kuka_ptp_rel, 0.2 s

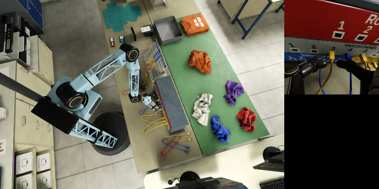R joints 18 87 -19 115 17 -65 110, 486 -445 109, 45 -67 -59, -76 -64 14, 21, tips 0 -23 159, 30 125 157, 0 22 161, -30 122 160. Torso joints 864. Camera -26 -639 1659, 30 22 -93, 48 -88 -5

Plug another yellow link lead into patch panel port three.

PTP_REL {A1 -0.06, A2 -0.01, A3 0.14, A4 0.69, A5 0.06, A6 -0.66, A7 0.12}
GRIP(26.1)
SET_thumb({thumb_x 0.0, thumb_y 4.0, thumb_z -1.7})
SET_middle({middle_x 0.0, middle_y -4.9, middle_z -0.3})
